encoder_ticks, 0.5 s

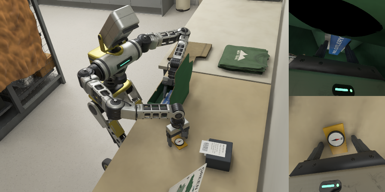R joints 88 16 -99 64 -87 80 -114, 547 -91 813, 0 0 -100, -31 -95 0, 89. L joints 66 73 -84 139 -103 49 -9, 314 133 833, 16 -55 -82, 96 29 0, 54. Torso joints 329. Base. Camera 1110 -810 1889, -56 52 -64, 73 67 -10
3048,2234,920,2775,1054,2963,749,89,2799,2879,1088,3627,881,2609,1945,54,329,0,0,2048

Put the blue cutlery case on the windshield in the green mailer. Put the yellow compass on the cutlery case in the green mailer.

3048,2234,920,2774,1054,2963,748,49,2799,2879,1088,3627,881,2609,1945,54,329,0,0,2048
